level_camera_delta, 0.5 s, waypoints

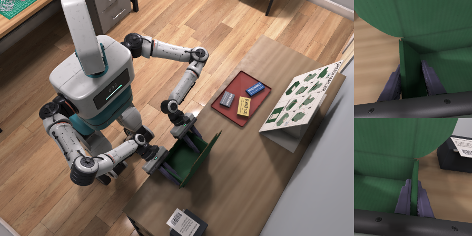R 32 1322 403, 71 48 -52, -59 1 -80, 9. L 135 1318 570, 56 70 -43, -60 0 -80, 41. Base. Camera 1348, 2 88 48, 100 -2 0

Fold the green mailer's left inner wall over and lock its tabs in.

R500501500500500499515 L502502502501499500460
